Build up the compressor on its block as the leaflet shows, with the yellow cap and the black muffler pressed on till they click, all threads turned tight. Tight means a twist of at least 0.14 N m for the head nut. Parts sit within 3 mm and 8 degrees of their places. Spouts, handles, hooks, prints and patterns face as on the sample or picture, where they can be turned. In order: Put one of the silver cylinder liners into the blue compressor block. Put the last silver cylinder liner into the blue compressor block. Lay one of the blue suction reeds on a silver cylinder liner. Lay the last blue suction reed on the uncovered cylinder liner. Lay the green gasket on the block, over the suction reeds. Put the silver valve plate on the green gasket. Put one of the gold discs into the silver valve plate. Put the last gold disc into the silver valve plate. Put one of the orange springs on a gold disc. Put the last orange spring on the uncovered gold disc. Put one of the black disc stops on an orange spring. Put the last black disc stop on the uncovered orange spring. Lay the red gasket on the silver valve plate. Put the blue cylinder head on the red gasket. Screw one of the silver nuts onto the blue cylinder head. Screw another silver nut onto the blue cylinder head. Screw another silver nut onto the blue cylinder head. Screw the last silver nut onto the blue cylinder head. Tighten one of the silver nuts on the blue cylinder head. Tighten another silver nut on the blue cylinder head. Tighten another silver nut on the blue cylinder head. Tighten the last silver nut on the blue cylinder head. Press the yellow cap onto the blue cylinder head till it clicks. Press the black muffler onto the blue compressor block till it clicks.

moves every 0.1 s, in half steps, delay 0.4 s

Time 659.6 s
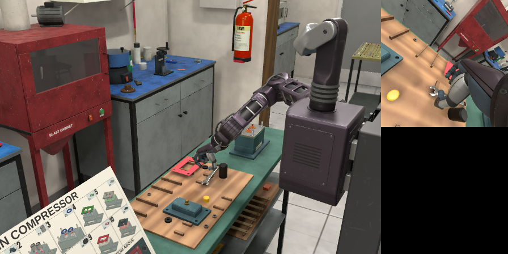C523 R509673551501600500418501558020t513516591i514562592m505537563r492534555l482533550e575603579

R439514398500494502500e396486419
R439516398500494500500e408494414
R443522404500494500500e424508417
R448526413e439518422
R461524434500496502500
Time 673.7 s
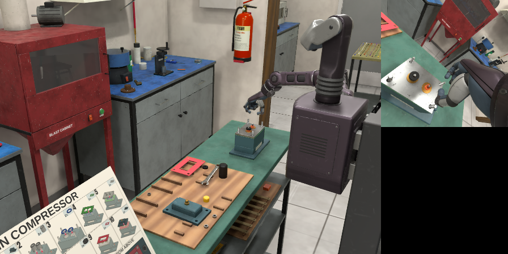C523 R574655655501600500414501550016t514519591i514560592m506537562r492533555l482533550e637598598

B504455500
B503462500
B503471500
B502480500
B501491500
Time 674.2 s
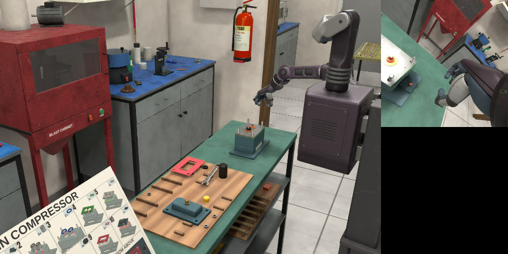C523 R588655680501600499414501550016t514519591i514560592m506537562r492533555l482533550e652598622

hold
hold
hold
hold
hold
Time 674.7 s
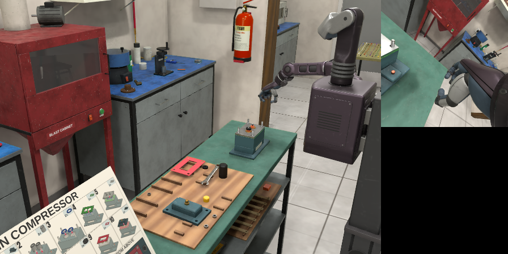C523 R594655690501600499414501550016t514519591i514560592m506537562r492533555l482533550e656598629

hold
hold
R493480488500496500500t499497500i499503500
R485466479500492500500
R465476456500482500500
